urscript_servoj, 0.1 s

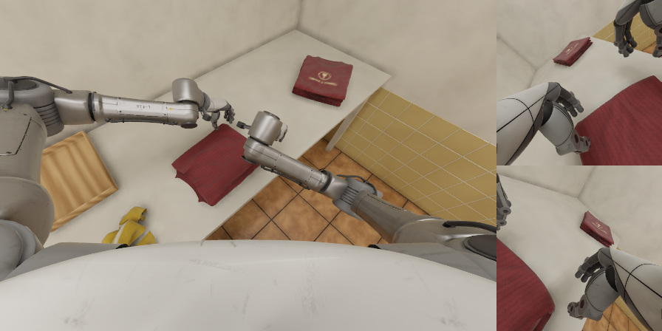R joints 31 18 -54 113 -2 -114 89, 554 -90 99, 0 0 -100, 85 -52 0, 49, tips 13 18 134, 24 84 135, 6 83 135, -11 84 131. L joints 66 51 -90 104 46 -35 43, 653 107 100, 0 0 -100, -71 71 0, 49, tips 13 -18 134, 25 -84 135, 6 -83 135, -11 -84 131. Torso joints 795. Base. Head 0 60. Camera 122 1 676, 49 0 -87, 0 -100 0
servoj([0.5336, 0.3224, -0.9420, 1.9684, -0.0377, -1.9963, 1.5451]) # right
rq_move(134) # right
set_thumb([0.013, 0.018, 0.134]) # right
set_index([0.024, 0.084, 0.135]) # right
set_middle([0.006, 0.083, 0.135]) # right
set_ring([-0.011, 0.084, 0.131]) # right
servoj([1.1502, 0.8975, -1.5634, 1.8235, 0.8082, -0.6045, 0.7492]) # left
rq_move(134) # left
set_thumb([0.013, -0.018, 0.134]) # left
set_index([0.025, -0.084, 0.135]) # left
set_middle([0.006, -0.083, 0.135]) # left
set_ring([-0.011, -0.084, 0.131]) # left
set_torso([0.795])
set_base([0.000, 0.000, 0.0000])
set_head([0.0011, 1.0522])

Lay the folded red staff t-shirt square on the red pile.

servoj([0.4785, 0.1458, -0.8387, 1.8282, -0.2327, -2.0101, 1.4784]) # right
rq_move(135) # right
set_thumb([0.014, 0.018, 0.134]) # right
set_index([0.024, 0.083, 0.136]) # right
servoj([1.1667, 0.8606, -1.5793, 1.7412, 0.8578, -0.5523, 0.6932]) # left
set_thumb([0.014, -0.018, 0.134]) # left
set_index([0.025, -0.083, 0.135]) # left
set_ring([-0.011, -0.083, 0.131]) # left
set_base([0.000, 0.000, -0.0002])
set_head([-0.0002, 1.0519])
